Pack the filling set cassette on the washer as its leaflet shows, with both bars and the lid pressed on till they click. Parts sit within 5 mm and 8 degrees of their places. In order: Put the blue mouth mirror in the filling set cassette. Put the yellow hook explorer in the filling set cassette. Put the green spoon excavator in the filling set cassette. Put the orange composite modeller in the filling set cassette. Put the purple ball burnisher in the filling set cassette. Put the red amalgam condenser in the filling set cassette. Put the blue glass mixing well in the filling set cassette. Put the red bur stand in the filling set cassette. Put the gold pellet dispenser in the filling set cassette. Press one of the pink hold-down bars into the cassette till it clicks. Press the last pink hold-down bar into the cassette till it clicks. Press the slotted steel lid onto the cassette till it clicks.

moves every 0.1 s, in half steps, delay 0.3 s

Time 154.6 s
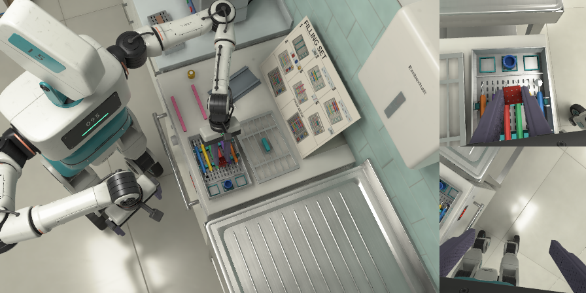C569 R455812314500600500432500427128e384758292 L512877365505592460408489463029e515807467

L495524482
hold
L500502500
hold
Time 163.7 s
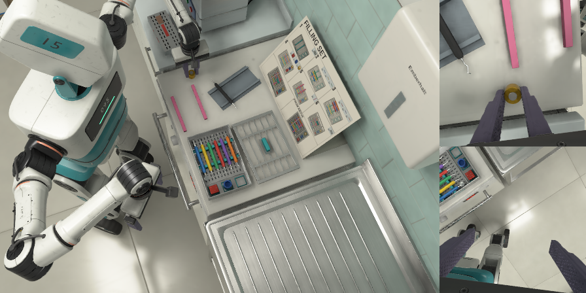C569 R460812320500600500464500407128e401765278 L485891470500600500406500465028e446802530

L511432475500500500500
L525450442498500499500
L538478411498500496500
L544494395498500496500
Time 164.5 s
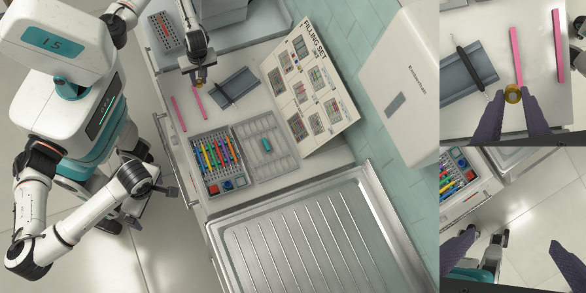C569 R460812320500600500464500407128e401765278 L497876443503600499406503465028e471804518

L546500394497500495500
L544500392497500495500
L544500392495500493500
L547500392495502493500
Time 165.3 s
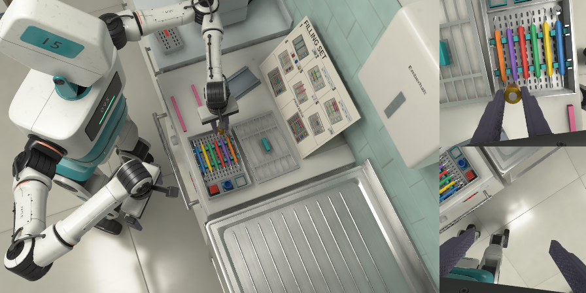C569 R461812320500600500464500407128e402765278 L516876399509600497406507466028e500805476

L547500395495502493500
L545504401
L540510410497500495500
L527518439
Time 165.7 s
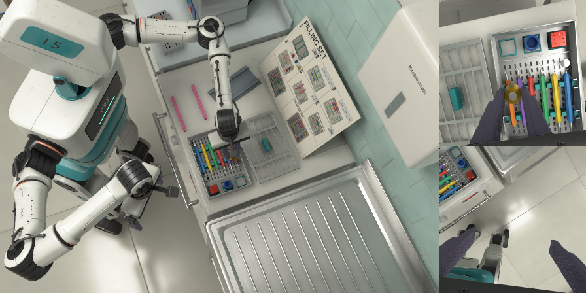C569 R461812320500600500464500407128e402765278 L526876375513599495406510466028e503805453

L515524471
L508518494
L503508500
L502502501
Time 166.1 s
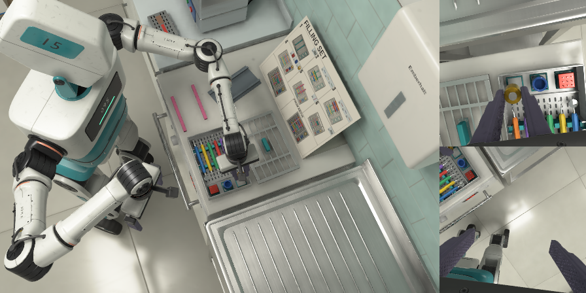C569 R460812320500600500464500407128e402765278 L532880361515599494407512466028e501808438

hold
L502502501
L502514501498500499500
L499530502e500510503
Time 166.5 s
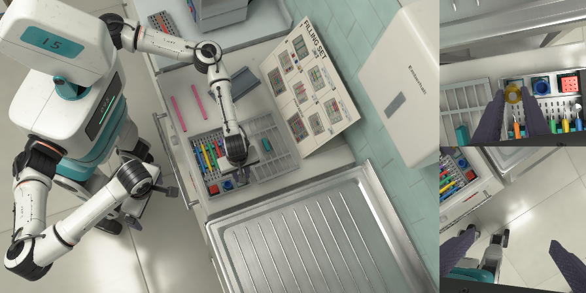C569 R460812320500600500464500407128e402765278 L532881361515599493407512466028e501809438

L499536502e499512502
L500532500e498510499
L497520500e499510502
L495508503e500506503
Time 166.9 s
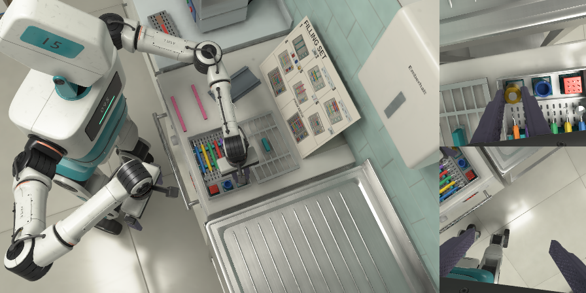C569 R461812320500600500464500407128e402765278 L532887362516598493407512466028e501811438

L497502503506500502500
L500504500512500505500
L501506496516498506500
L503506497514498505500
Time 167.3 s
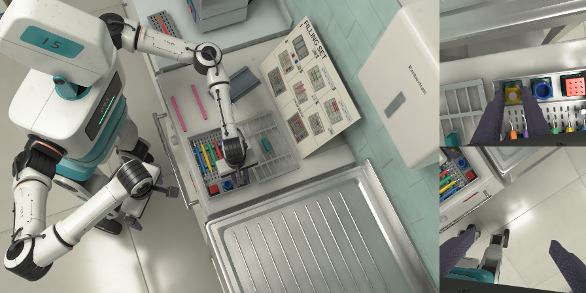C569 R460812320500600500464500407128e402764278 L532889362515599494407512466028e500812437

L501502498509500502500
hold
hold
hold
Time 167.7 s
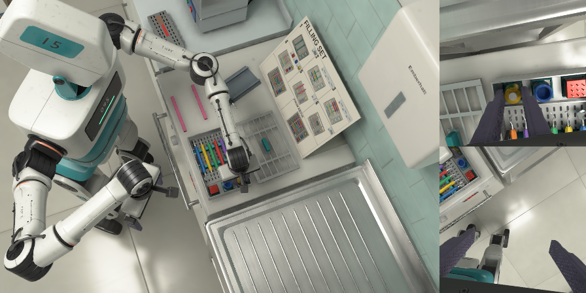C569 R460812320500600500464500407128e402764278 L532890361511599504406512467028e498812428

L502502501500500500510
L502502501500500500504
hold
hold
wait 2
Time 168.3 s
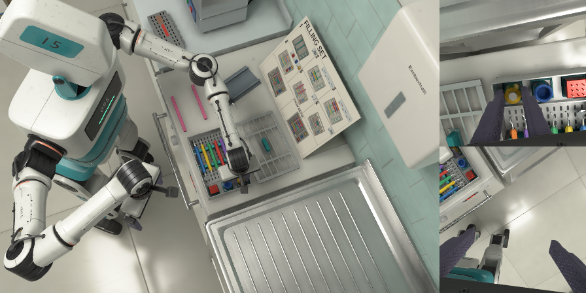C569 R460812320500600500464500407128e402764278 L532890362511599504406512467033e498812429

L497490497
L494474498
L492460509
L486454528
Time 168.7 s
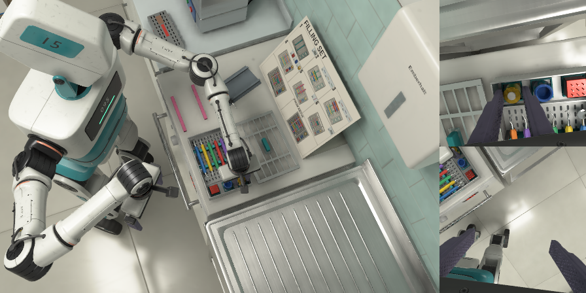C569 R461812320500600500464500407128e402764278 L532889361511599504406512467032e498812429

L475464555500500503500
L459484586499500504500e525484599
L452496607498498506500
L448502614499498507500
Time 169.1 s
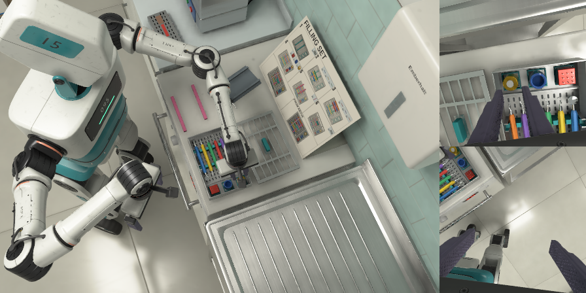C569 R460812320500600500464500407128e402764278 L527880370511599503406511467032e501808438

L448502614499500507500
L446502613499500507500
L446502613502498507500
L448502614502498507500
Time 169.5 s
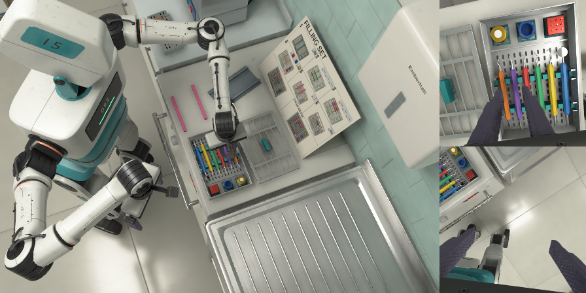C569 R461812320500600500464500407128e402765278 L517880391508600501406508466032e502806465

L448502614499500507500e455494615
L446502613499500507500e444490616
L448504611500500506500
L450506605500500506500
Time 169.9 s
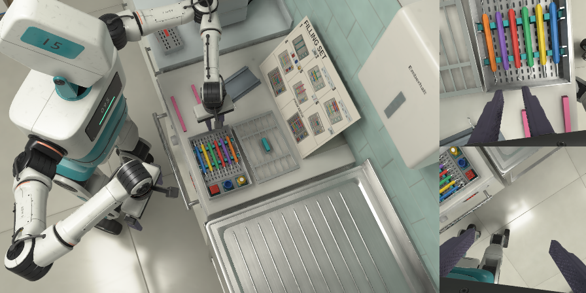C569 R461812320500600500464500407128e402765278 L504880419504600500406504465032e495806490

L460512585500500506500
L477522554500500506500
L489522525
L496512507
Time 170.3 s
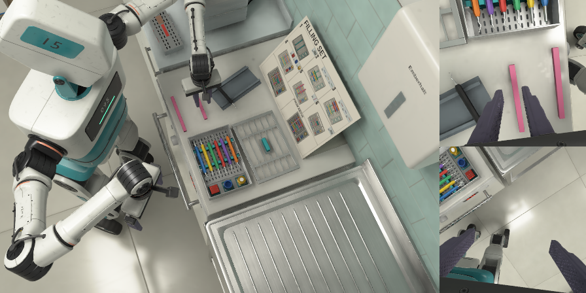C569 R460812320500600500464500407128e402765278 L495881438502600499406501465032e479805512

hold
hold
L500514500502498501492
L499530502
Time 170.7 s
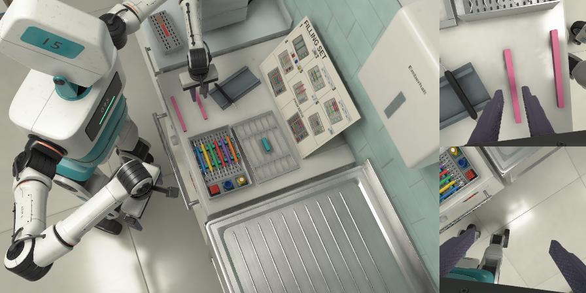C569 R460812320500600500464500407128e402765278 L493884441500600499406500465032e476806514

L499536502
L500532500501500498500
L500528500
L500522500
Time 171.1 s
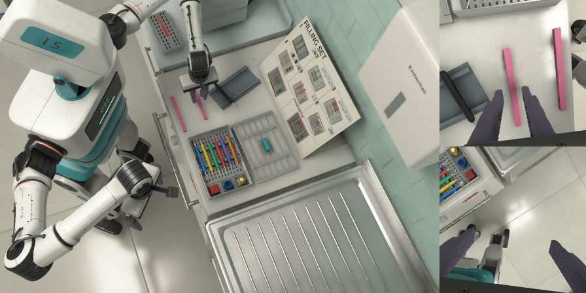C569 R461812320500600500464500407128e402765278 L493889441500600500406500465024e477808513

hold
L500502500
hold
hold
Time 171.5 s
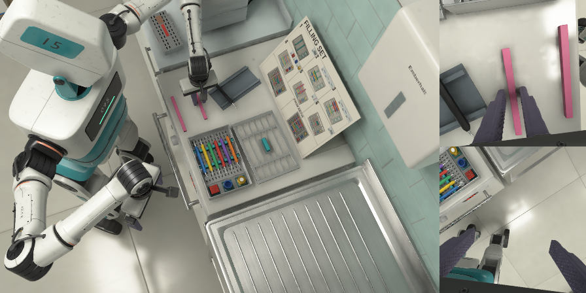C569 R461812320500600500464500407128e402765278 L493894441500600501406500465024e478809512

L500500500500500500476
hold
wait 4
L500490500
L500472500
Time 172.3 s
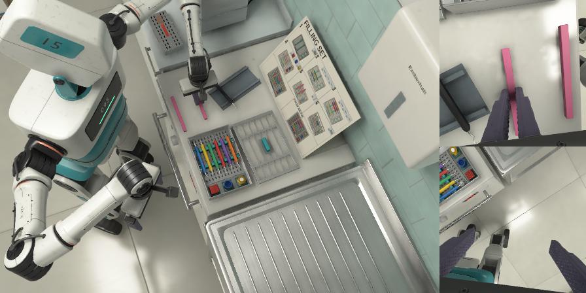C569 R460812320500600500464500407128e402765278 L493894441500600501406500465011e478809512

L502452494500494500500
L503434484501486498500
L509438468503472497500e529480473
L514464448505454494500
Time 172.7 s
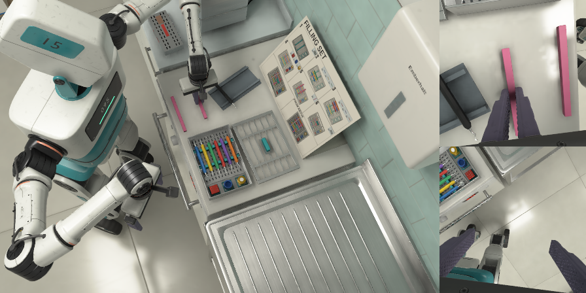C569 R460812320500600500464500407128e402765278 L493888441500600500407500463011e478808513

L519488436508442494500
L518498434508438494500
L518500434507438495500
L517500435508438494500
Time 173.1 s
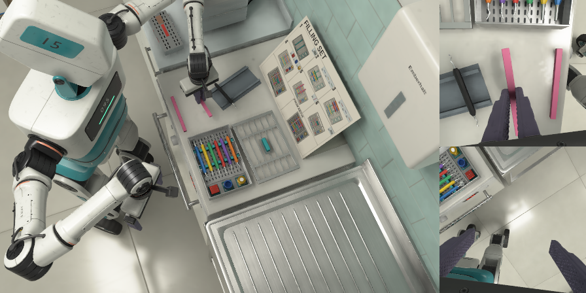C569 R460812320500600500464500407128e402765278 L496879432503600504420505440011e488805502

L517500435510438495500e538500411
L517498432508438497500e531498410
L518498434508438497500e523504414
L517500435508438499500e516506418
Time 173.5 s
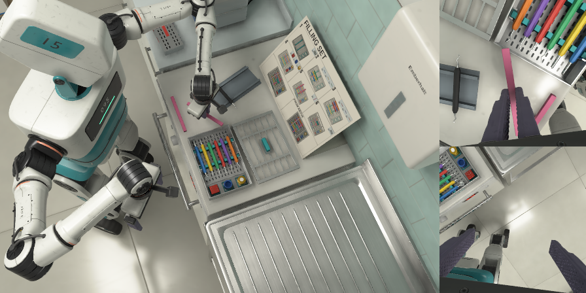C569 R460812320500600500464500407128e402764278 L500879418503599513456513411011e498807482

L517502435507440501500e511504421
L516504439507444501500
L512508450507454501500
L508516467504470501500
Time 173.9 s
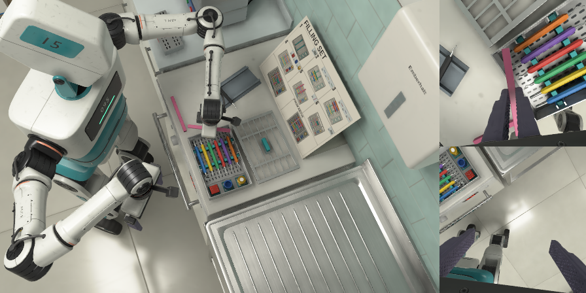C569 R460812320500600500464500407128e402764278 L504879402494598520507521402011e503807463

L505516483501484498500
L502508494
hold
hold
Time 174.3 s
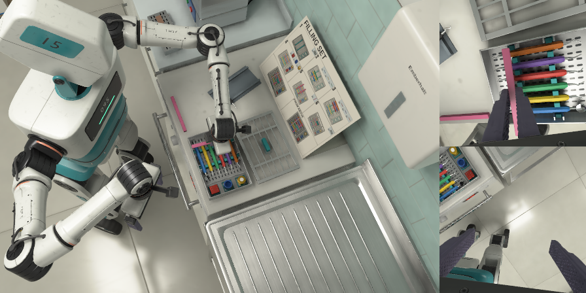C569 R461812320500600500464500407128e402764278 L506882394487597522531525408011e503810453

L502506501499500502500
L502512501
L502514501
L500514500
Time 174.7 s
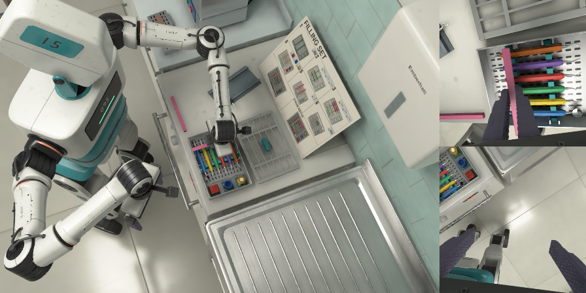C569 R460812320500600500464500407128e402764278 L506882394488597522532525408011e503810453

L503510500498500499500
L506504500
L504504501501500496500
L502508501504500493500
